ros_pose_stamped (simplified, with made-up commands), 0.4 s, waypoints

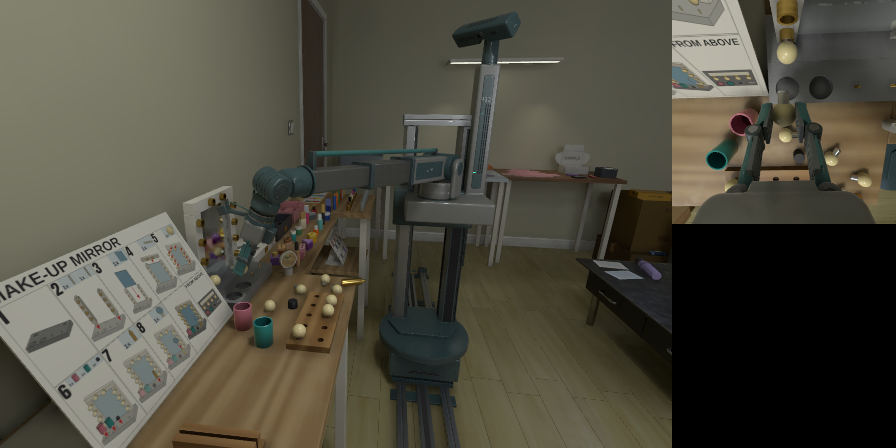R 822 -553 123, 1 -39 -92, -100 -2 0, 27. Base. Camera 1605 -189 492, -94 -15 -29, -16 99 1
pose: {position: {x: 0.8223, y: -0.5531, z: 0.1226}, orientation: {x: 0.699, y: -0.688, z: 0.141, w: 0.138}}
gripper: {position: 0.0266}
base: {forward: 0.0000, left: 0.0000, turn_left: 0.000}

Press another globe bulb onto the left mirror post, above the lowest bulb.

pose: {position: {x: 0.8157, y: -0.6099, z: 0.1307}, orientation: {x: 0.696, y: -0.690, z: 0.141, w: 0.138}}
gripper: {position: 0.0000}
